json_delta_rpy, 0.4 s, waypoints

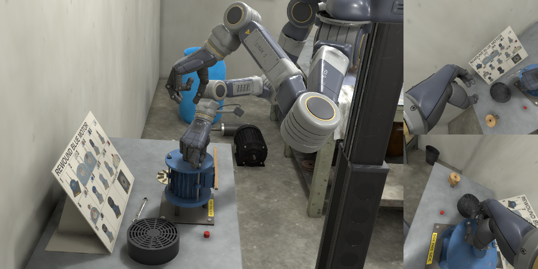R 399 50 197, 1 0 -100, 40 91 0, 9, tips 17 30 106, 18 64 108, 6 43 74, -10 40 66, -21 39 60. L 435 219 481, 3 1 -100, -99 11 -2, 26, tips 15 -27 124, 24 -67 125, 7 -67 125, -10 -40 66, -21 -39 59. Base. Camera 406 1308 898, -1 -90 -43, -100 -2 5

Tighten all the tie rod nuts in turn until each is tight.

{"right": {"position": {"x": -1.1, "y": 0.4, "z": -4.7}, "rotation": {"roll": -0.2, "pitch": 0.3, "yaw": -0.7}, "thumb": {"thumb_x": 0.1, "thumb_y": -0.2, "thumb_z": 0.0}, "index": {"index_x": -0.2, "index_y": 0.5, "index_z": 0.4}, "middle": {"middle_x": 0.0, "middle_y": 0.5, "middle_z": -0.5}, "little": {"little_x": 0.3, "little_y": 0.0, "little_z": 0.1}}, "left": {"position": {"x": -0.1, "y": 0.0, "z": 0.0}, "index": {"index_x": 0.1, "index_y": 0.0, "index_z": -0.5}, "middle": {"middle_x": 0.0, "middle_y": 0.1, "middle_z": 0.0}, "ring": {"ring_x": 0.0, "ring_y": 0.0, "ring_z": 0.1}, "little": {"little_x": 0.3, "little_y": 0.0, "little_z": 0.0}}, "base": {"forward": -0.1, "left": -0.1, "turn_left": 0.0}}
